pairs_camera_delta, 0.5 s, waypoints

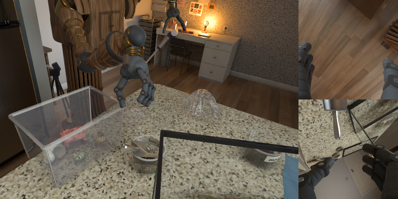R -49 5 609, 0 94 -33, 91 -14 -40, 53, tips 0 -36 145, 23 34 146, 0 34 146, -23 34 147. L 179 -498 1435, 11 93 34, -99 12 -1, 126, tips 0 76 145, 23 -74 147, 0 -74 147, -23 -74 147. Camera 585, 8 -86 -50

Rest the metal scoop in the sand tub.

R: position x=+0 y=-1 z=+1 rotation rx=-0.6 ry=-0.2 rz=+0.4 grip=+1 thumb thumb_x=+0 thumb_y=-1 thumb_z=+0 index index_x=+0 index_y=+0 index_z=+0 middle middle_x=+0 middle_y=+0 middle_z=+0 ring ring_x=+0 ring_y=+0 ring_z=+0 | L: position x=-1 y=-1 z=+1 rotation rx=-0.1 ry=+0.1 rz=+0.0
